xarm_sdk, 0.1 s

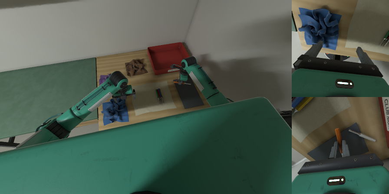R 571 -391 81, 0 0 -100, 93 -37 0, 12. L 478 45 150, -1 0 -100, 0 -100 0, 110. Base. Head -12 62. Camera 118 -15 832, 45 -10 -89, -21 -98 0
right.set_servo_cartesian([570.5, -390.7, 80.7, 179.9, -0.1, 68.0])
right.set_gripper_position(95)
left.set_servo_cartesian([478.4, 45.0, 149.8, -179.8, 0.7, 0.0])
left.set_gripper_position(850)
base.move(0.0, 0.0, 0.0)
head.move(-12.3, 62.4)

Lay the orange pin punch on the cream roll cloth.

right.set_servo_cartesian([566.6, -369.1, 87.8, 180.0, -0.1, 58.9])
right.set_gripper_position(68)
base.move(0.0, 0.2, 0.0)
